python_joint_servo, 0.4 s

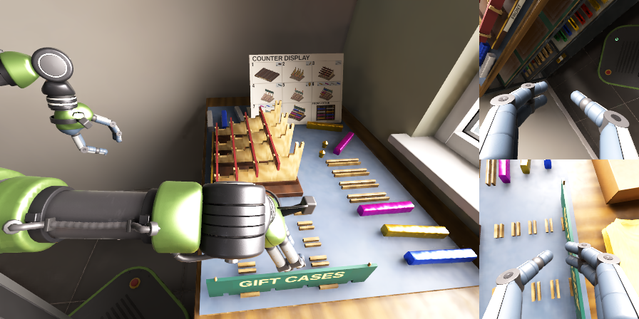R joints 48 -19 105 43 -65 66, 367 -449 119, 31 -40 -87, -73 -68 5, 18, tips 0 -18 145, 12 18 147, -12 17 147. L joints -15 -28 119 10 -104 15, 303 141 135, 42 -11 -90, -91 -2 -42, 36, tips 0 27 146, 12 -26 147, -12 -26 147. Torso joints 844. Base. Camera 137 -508 523, 60 49 -64, 64 -77 1
right.servo_j([0.844, -0.335, 1.831, 0.745, -1.137, 1.144])
right.gripper.move(0.018)
right.move_thumb(0.000, -0.018, 0.145)
right.move_index(0.012, 0.018, 0.147)
right.move_middle(-0.012, 0.017, 0.147)
left.servo_j([-0.270, -0.490, 2.081, 0.172, -1.817, 0.254])
left.gripper.move(0.036)
left.move_thumb(0.000, 0.027, 0.146)
left.move_index(0.012, -0.026, 0.147)
left.move_middle(-0.012, -0.026, 0.147)
torso.move(0.844)
base.move(0.000, 0.000, 0.000)

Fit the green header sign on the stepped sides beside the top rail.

right.servo_j([0.882, -0.328, 1.805, 0.760, -1.149, 1.100])
right.gripper.move(0.019)
right.move_thumb(0.000, -0.019, 0.146)
right.move_middle(-0.012, 0.016, 0.147)
